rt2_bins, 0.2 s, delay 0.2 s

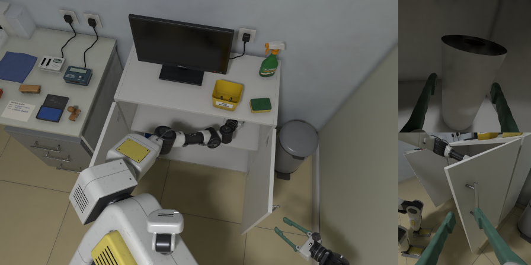R 660 -174 261, -13 89 -44, 99 14 0, 44. L 956 444 138, 84 45 -30, 47 -88 0, 124. Camera 211 -105 1577, 28 34 -90, 82 -58 3

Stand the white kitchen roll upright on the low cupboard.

0 128 128 128 128 128 128 164 132 131 128 128 128 128 0
